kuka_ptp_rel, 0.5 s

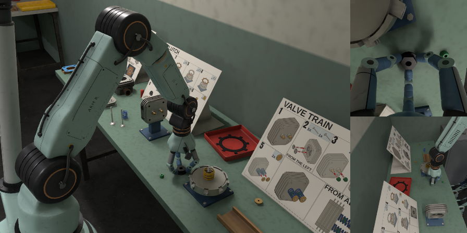R joints -12 24 116 -4 31 -116, 406 90 18, 0 0 -100, -66 75 0, 33, tips 0 -24 146, 22 12 146, -21 12 146. Torso joints 251. Base. Camera -111 -691 769, 46 73 -50, 85 -53 1

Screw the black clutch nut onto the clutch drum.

PTP_REL {A1 0.02, A2 -0.06, A3 -0.02, A4 0.02, A5 0.08, A6 -0.04}
GRIP(11.4)
SET_thumb({thumb_x 0.0, thumb_y 7.3, thumb_z -1.9})
SET_index({index_x -9.1, index_y -4.8, index_z -2.7})
SET_middle({middle_x 9.4, middle_y -5.4, middle_z -3.0})
